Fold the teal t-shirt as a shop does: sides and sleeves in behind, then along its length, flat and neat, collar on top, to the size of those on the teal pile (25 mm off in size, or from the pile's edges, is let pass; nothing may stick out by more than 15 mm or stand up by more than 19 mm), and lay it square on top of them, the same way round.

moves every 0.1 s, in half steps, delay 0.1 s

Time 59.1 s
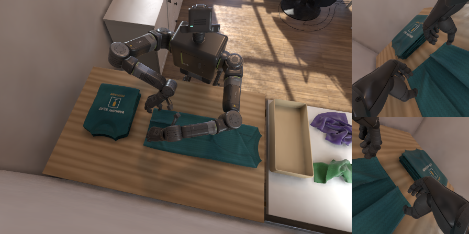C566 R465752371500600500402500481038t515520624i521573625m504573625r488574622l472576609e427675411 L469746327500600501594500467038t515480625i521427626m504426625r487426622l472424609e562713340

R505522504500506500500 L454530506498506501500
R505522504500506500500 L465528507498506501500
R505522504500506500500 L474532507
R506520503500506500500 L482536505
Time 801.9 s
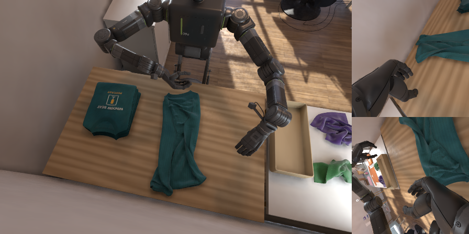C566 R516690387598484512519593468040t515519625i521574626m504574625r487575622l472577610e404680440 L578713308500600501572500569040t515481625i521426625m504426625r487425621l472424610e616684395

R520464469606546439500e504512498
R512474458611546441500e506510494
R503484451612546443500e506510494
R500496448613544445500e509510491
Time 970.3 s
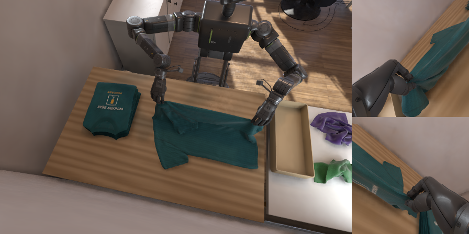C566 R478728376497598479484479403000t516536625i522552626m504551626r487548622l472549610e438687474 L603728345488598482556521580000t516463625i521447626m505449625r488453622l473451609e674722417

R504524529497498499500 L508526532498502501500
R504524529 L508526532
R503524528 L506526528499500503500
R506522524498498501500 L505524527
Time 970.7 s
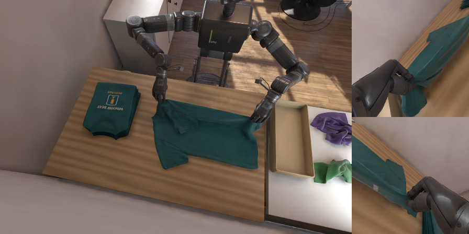C566 R479734382497597478486478404000t516536625i522552626m504551626r487548622l472549610e436690480 L604734351487597482556522580000t516463625i521447626m505449625r488453622l473451609e680723423

R506520524 L507524526498500501500
R505518522 L506520524
R502516521500498500500 L505518522
R504514520 L502516521
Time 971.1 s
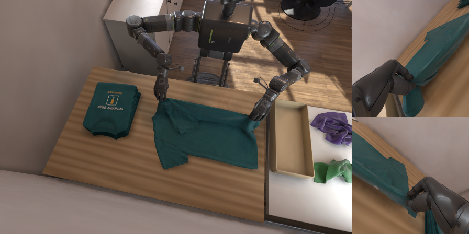C566 R480739386497597477487477404000t516536625i522552626m504551626r487548622l472549610e435693483 L606739356487597481556524579000t516463625i521447626m505449625r488453622l473451609e684725429

R503514519 L503516519
R503512514498500501500 L504512516498500501500
R503506510 L503506510
hold
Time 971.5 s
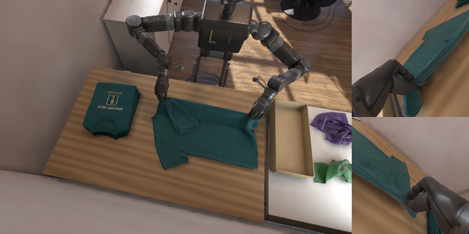C566 R481742389497597476488476404000t516536625i522552626m504551626r487548622l472549610e435694486 L606743360486597480556524579000t516463625i521447626m505449625r488453622l473451609e687725432

hold
hold
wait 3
R499502507497500499500 L502506508498498501500
R500508513496500500500 L503512514496496502500
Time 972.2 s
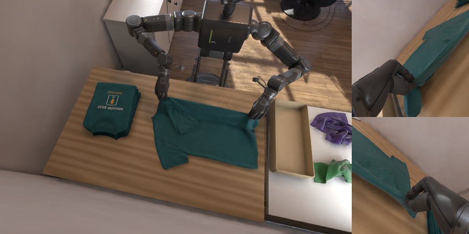C566 R481742390497597476488476404000t516536625i522552626m504551626r487548622l472549610e435694486 L606743360486597480556524579000t516463625i521447626m505449625r488453622l473451609e687725433

R503514519496500500500 L505516518496494505500
R504516520494500501500 L506518520494494506500
R504518520494500501500 L507522521493494504500
R502520521494500501500 L504522520493492504500
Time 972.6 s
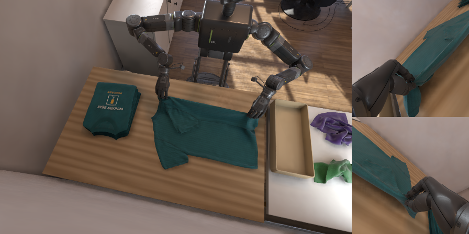C566 R481745392496596473488473405000t516536625i522552626m504551626r487548622l472549610e434696489 L607746362485596476552528581000t516463625i521447626m505449625r488453622l473451609e690726437

R503524523492500502500 L504526520493490504500
R502526521491500500500 L504528520493490504500
R504528520491500500500 L505528518493490504500
R504528520491500500500 L504526516491488505500
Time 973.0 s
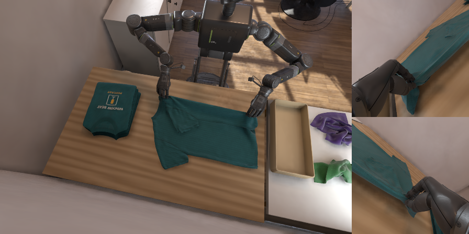C566 R482750397496594467488467406000t516536625i522552626m504551626r487548622l472549610e434699493 L608752367484594470546534582000t516463625i521447626m505449625r488453622l473451609e693727443

R503528519492500502500 L503524514493486504500
R501526515492500502500 L501524515493486504500
R502526512492500502500 L501522511492488502500
R502524512494500501500 L500518509494490501500
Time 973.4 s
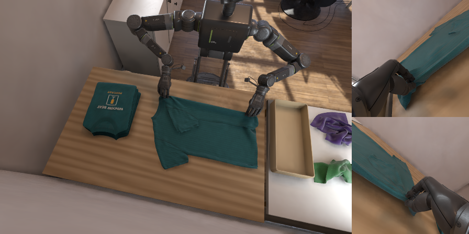C566 R482756400495592461488461409000t516537625i522553626m504551626r487548622l472549610e434701496 L608758369484592463536540584000t516463625i521447626m505449625r488453622l473451609e693732448

R503520510494500501500 L502514508496490502500
R502516508494500501500 L501512506496492502500
hold
L501502502498498501500
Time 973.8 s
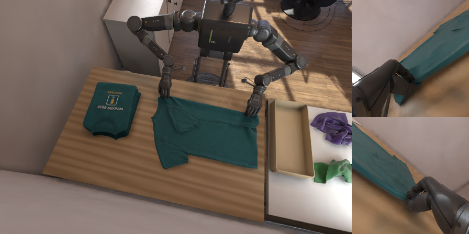C566 R483761402494590457488456411000t516537625i522553626m504551626r487548622l472549610e434703497 L609761371486590459530544585000t516463625i521447626m505449625r488453622l473451609e691737451

hold
R500500500
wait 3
R500498500 L499500498
R502498499
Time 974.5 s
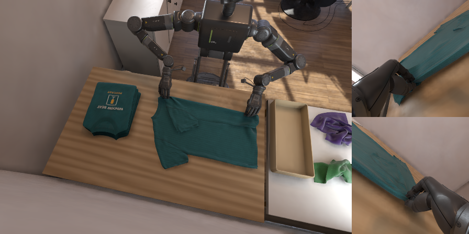C566 R483761402494590457488456411000t516537625i522553626m504551626r487548622l472549610e434703497 L609762371486590458529544585000t516463625i521447626m505449625r488453622l473451609e691738452

hold
hold
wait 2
Rt503534483i497480491m500492495r500501500l500502500 L501498502t503467484i498521491m500507496r500498500l499498501
R499498503t501515493i498496497m500505498r500511501l498510501 L502498504t501486493i500504497m499494499r500492500l498491501
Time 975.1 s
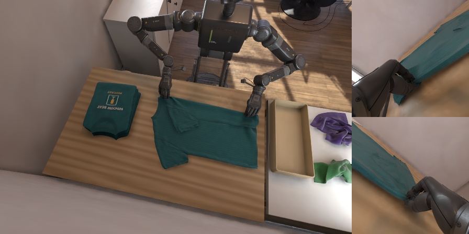C566 R483761402494590457488456411000t516537625i522553626m504551626r487549622l472550609e434703496 L609762371486590458529544585000t516463625i521447627m505449625r488452622l473450609e691738452

R500496504502500499500t500491499i499515500m500514500r499521501l499522501 L502498504502500499500t499510499i500485499m499486500r499473502l498478501
R501496506t500481500i500521499m500519500r500520500l500523500 L501498506t499519500i499479499m499481500r500474500l500475500e505488497
R501496506t500476501i500521499m500516500r501518499l501515499 L501496506t499524501i499479499m500485500r500481499l501482499e505488497
R502498508t499486500i500512499m500512500r501509498l502508499 L501496506502500499500t500514500i500488499m500488500e506492499
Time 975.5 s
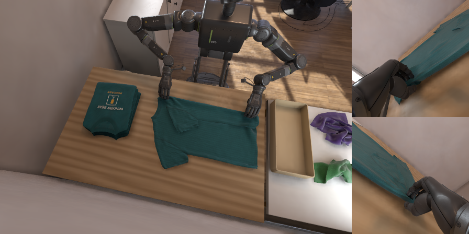C566 R483761403494590457488457411027t515526624i521569626m504567625r486569623l471572610e434703497 L609761372486590459529544585027t515474624i521431626m504433625r487428623l471428610e692736451

R502498508502500499500t500496500i500504500m500506500r501505499l501505499 L502498508t500504500i500497500m500494500r500498499l501497499e504496500
R502496508e500492504 L504496507e504494503
R501494506503500501500i500499500 L502496508503500501500e504494503
R499494507 L502496508
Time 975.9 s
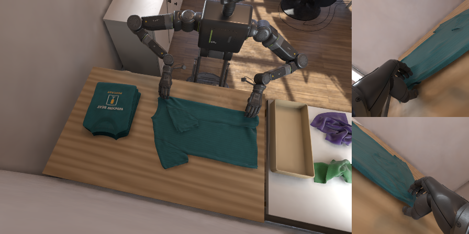C566 R483761405495591458488458410043t515518624i521576626m504576625r488576622l472578609e434702498 L609761373486590460529543586043t515482624i521424625m504425625r487424621l473423609e693735451

R499498507 L501498506502500499500
R501498506502500499500 L502498504
R503498505 L502498504
R502494504 L502496504502500499500
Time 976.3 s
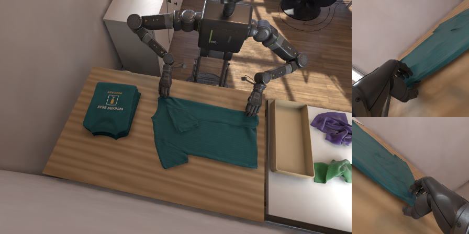C566 R483760406495591460488459410042t515518624i521575625m504576625r488576622l472578609e434702499 L610761375487591461530541586043t515482624i521425626m504425625r487424621l473422609e693734452

R501488502504500500500 L500488504504500498500
R501478502506500499500 L500478504506500499500
R502472504508498498500 L502472504508500498500
R500468504511498499500 L501468502510500497500
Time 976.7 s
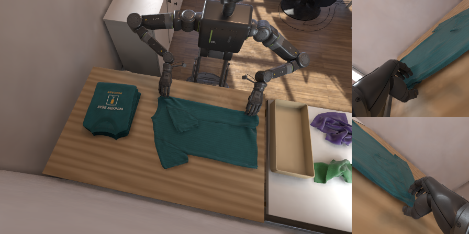C566 R484757407495593462488462408042t515518624i521575625m504576625r488576622l472578609e433701500 L610758376487592464530538587043t515482624i521425626m504425625r487424621l473422609e693733451

R498466501511500499500 L498468501510502497500
R499464498511500499500 L500464500512502496500
R502462495513498500500 L503462496512500496500
R501460493513496500500 L503460494512500496500
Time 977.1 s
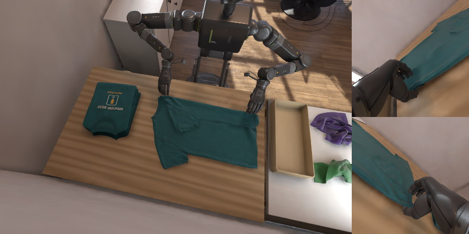C566 R483750407496595470488470405042t515518624i521575625m504576625r488576622l472578609e433699501 L610751376490595471532530590043t515482624i521425626m504425625r487424621l473422609e693729446

R501460488513494500500 L504462491513502495500
R501458484513494500500 L508460489512502493500
R502458478513494500500 L510458485512502493500
R500462475513494500500 L513460482513500495500
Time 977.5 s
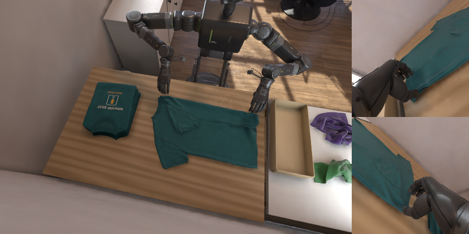C566 R484742404497598480492480402042t515518624i521575625m504576625r488576622l472578609e433696498 L611742374494598480533521592043t515482624i521425626m504425625r487424621l473422609e691727439

R500462470512494498500 L514462479513500495500
R501464468512494498500e505474459 L516464478512502496500
R502466465513494500500 L517466477512502496500
R502468465512494501500 L517468477512502496500
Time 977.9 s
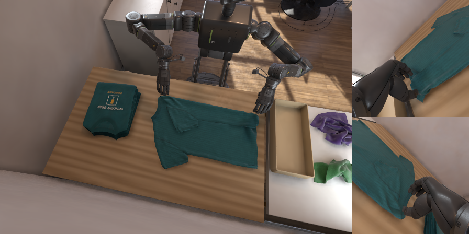C566 R484734398499599490497490401042t515518624i521575625m504576625r488576622l472578609e434692490 L614735370497599490535511593043t515482624i521425626m504425625r487424621l473422609e687724432

R503472467511496499500 L516472475510502497500
R501476468508496498500 L515476476508500498500
R499480473506496499500 L514478479507500496500
R499484478507498501500 L512482485505500497500
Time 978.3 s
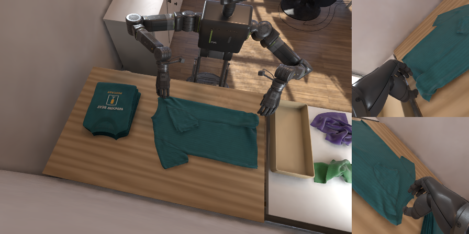C566 R484729390500600498501498400042t515518624i521575625m504576625r488576622l472578609e437687479 L618729364499600498536502593043t515482624i521425626m504425625r487424621l473422609e683721426

R500488487 L507488492504500498500
R501494497500500500500
hold
hold
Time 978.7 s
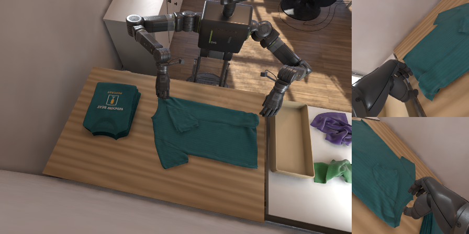C566 R484727388500600500501500400042t515518624i521575625m504576625r488576622l472578609e437686477 L619728363500600500536500593043t515482624i521425626m504425625r487424621l473422609e683720424

hold
hold
R499506498500512500500t500505500i500495500m500495500r500495500l500494500 L472504499t500494500i500505500m500505500r500505500l500505500
R500514496500524500500 L442512497500502500500r500510500
R499520494500528500500t500505500i500495500m500495500r500495500l500494500 L427514495500504500500t500494500i500506500m500505500r500504500l500505500
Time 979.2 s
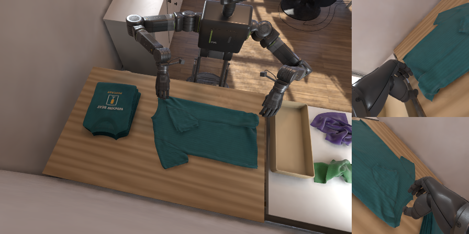C566 R484728388500600500498500400040t515519624i521574625m504575625r488575622l472577609e438687477 L617728363500600500536500593040t515481624i521426626m504426625r487425621l473423609e681721423

R497518495500528500500t500504500i500495500m500495500r500495500l500495500 L431514494t500496500i500506500m500505500r500504500l500505500
R500516496500528500500t500504500i500495500m500495500r500495500 L435514496498502501500t500496500m500505500r500502500
R501516497500528500500t500504500 L438514499t500497499i500503499m500501500r500503500l500503500
R501518497500528500500t500507498i500497499 L440514498500502500500t501488497i500507498m500503499
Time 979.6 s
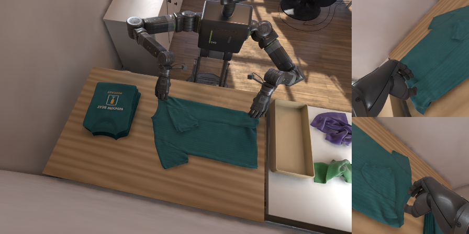C566 R484733386500600500474500403026t515525624i521566625m504567625r488567622l472569609e439687471 L600732361500600500538500592025t515474624i521434626m504433625r487432621l473431609e668725414

R500518496500528500500t500502500i501500500e510494477 L442516497500504500500t500499500i500501500m500501500
R500518496500528500500i500501500 L444516498t500494499i500503500m500503500
R500516496499528503500i500501501 L447516499498502501500t499505502i500497501m500500501
R501518497501530502500 L449518498
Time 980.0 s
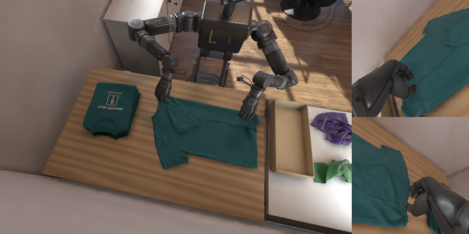C566 R483736385501600500457500410022t515529624i521566625m504566625r488566622l472569609e441686468 L589736360500600500540500592018t516469623i521437625m504435625r487433621l473431609e661727411

R500516496500530500500 L452518498500502500500m500499500
R500516496500528500500 L454518499500504500500t500502500
R499518498500528500500 L457516500i500499500
R501518497500526500500 L460516501
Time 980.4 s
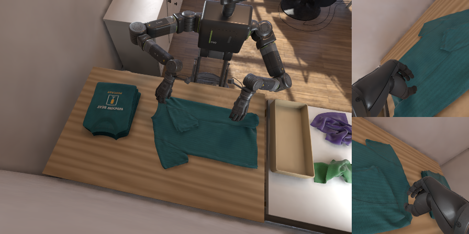C566 R483741384500600500438500421023t515528624i521566626m504566625r488566622l472569609e444687462 L579740360500600500541500591022t515472625i521435625m504434625r487433621l473431609e653729408

R500518496498524501500 L462518502498502501500
R500518496500522500500 L462520502
R501518497500520500500 L464520501500500500500
R501518497501518502500 L462520502e472504494
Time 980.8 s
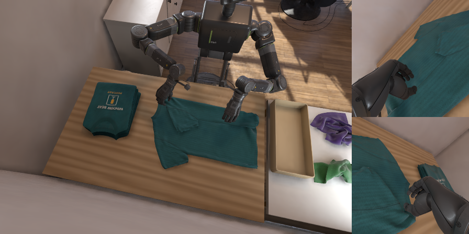C566 R483745383500600500425500434023t515528624i521566626m504566625r488566622l472569609e446689457 L570744360500600499543500591023t515472624i521434625m504434625r487433621l473431609e647731407

R501520497501518502500 L465520503e476504497
R500518496500518500500 L465520503
R500518496500518500500 L468522503
R501518497500518500500 L471522502
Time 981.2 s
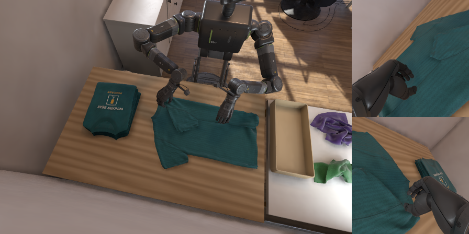C566 R483750382500600500416500445023t515528624i521566626m504566625r488566622l472569609e449691452 L562749360500600500542500591023t515472624i521434625m504434625r487433621l473431609e641732406

R501518497498518501500e513504482 L474522502
R502518499498518501500 L480520501
R502516499500516500500 L486520503
R502516499500514500500 L492518502
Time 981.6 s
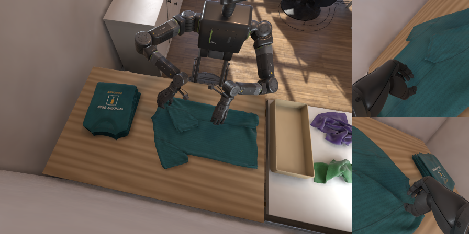C566 R482754381500600500410500457023t515528624i521566626m504566625r488566622l472569609e451692449 L556754360500600500542500591023t515472624i521434625m504434625r487433621l473431609e636735406

R500516500500512500500 L496518502
R501516502 L501516502
R501516502500502500500 L503516501
R501516502 L503516501
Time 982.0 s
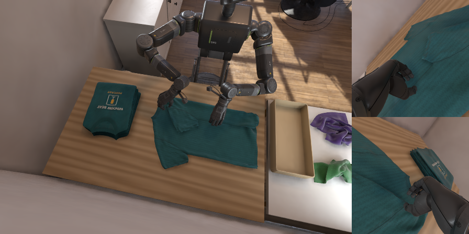C566 R482758381500600500406500465023t515528624i521566626m504566625r488566622l472569609e453694447 L555759360500600500542500591023t515472624i521434625m504434625r487433621l473431609e635737407

R501514502 L501516502
R503514501 L501514502
R503514501 L501512502
L503508501
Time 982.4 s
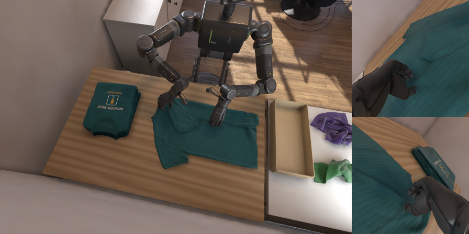C566 R482762381500600500406500465023t515528624i521566626m504566625r488566622l472569609e453696446 L555762360500600500542500591023t515472624i521434625m504434625r487433621l473431609e636739408

hold
hold
R501498502 L501498502
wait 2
Rt499499500 L502498504
hold
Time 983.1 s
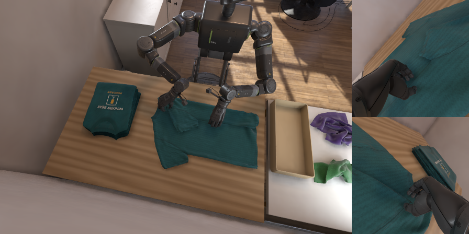C566 R482763381500600500406500465023t515528624i521566626m504566625r488566622l472569609e453697446 L555764360500600500542500591023t515472624i521434625m504434625r487433621l473431609e636739408

hold
hold
R504498503t500505500i500494500m500495500r500495500l500495500 L502498504t500496500i500505500m500505500r500504500l500505500
R506498503 L503498505
R506498503t500505500i500493500m500495500r500495500l500495500 L503498505t500496500i500505500m500505500r500504500l500505500
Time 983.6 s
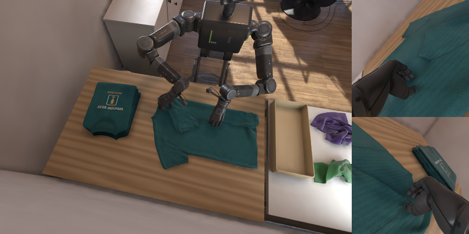C566 R483763381500600500406500465019t515530624i521563626m504563625r488564622l472566609e453697446 L555764360500600500542500591019t515470624i521436625m504437625r487435621l473434609e636739408

R504498503t500505500i500493500m500495500r500495500l500495500 L505498504t500496500i500505500m500505500r500504500l500505500
R504498503t500505500i500493500m500495500r500495500l500495500 L505498504t500496500i500505500m500505500r500504500l500505500
R506498503t500505500i500493499m500495500r500495500l501495500 L503500505t500496500i500505500m500505500r500504500l500505500
R506498503t500505500i500493499m500495500r500495500l501495500 L503500505t500496500i500506500m500505500r500505500l500505500
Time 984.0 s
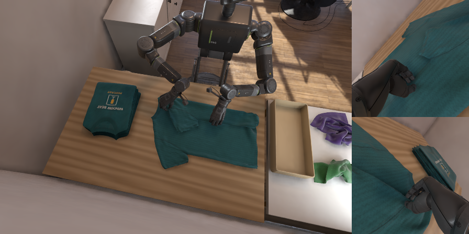C566 R483763381500600500406500465006t515535625i521555626m504557625r488558622l472560609e454697446 L555764361500600500542500591009t515466624i521443626m504443625r487440621l473440609e637740409

Rt500505500i500494499m500495500r500495500l500495500 L503498505t500495500i500506500m500505500l500505500
R504498503t500506500i500494499m500495500r500495500l500495500 L503498505t500495500i500506500m500505500r500505500l500505500
R506500503t500507500m500494500r500495500l500495500 L503500505t500495500i500507499m500506500r500505500l500505500
Rt500508499m500494499r500495500l500495500 Lt500494499m500506499r500505500l500505500
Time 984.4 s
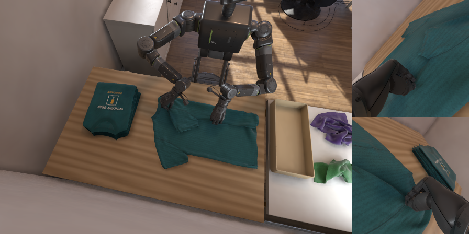C566 R484763382500600500406500465000t515539625i521549625m504553626r488552622l472554609e454697446 L555764362500600500542500591000t515462625i521448626m504448626r487446621l473446609e637740409

Ri499499500m500498499l500496500 Lt500493500m500505499r500505500l500504500
Rt501517493i498491496m501494496 Lr500505500
Rt503530486i498483493m501491495 Lt500493499
Rt505538478i498478489m501488493 Lt501490496i499505498m500503498
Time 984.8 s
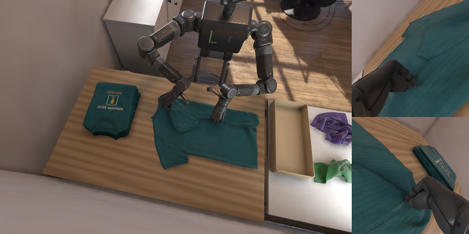C566 R485764382500600500406500465000t514543625i520550626m504551626r488547622l472549609e454697445 L556764362500600500542500591000t515459626i522450625m504452626r487452622l473451609e637740409

R500498500t507535480 Lt502474490i498514495m501507497
Rm502491495 Lt504463482i497520491m501510495
Rt507532482 Lt505462480i497522489m501510494
hold
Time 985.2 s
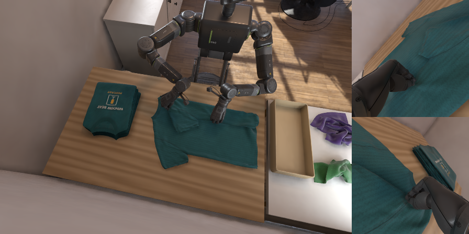C566 R485764382500600500406500465000t513548623i521550626m503549625r488547622l472549609e454697445 L556764362500600500542500591000t515454624i522449626m506454625r487453622l473451609e637740409

L501498502
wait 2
R502490504 L501494502
R501482506 L502488504
R502478508e499484503 L502482504
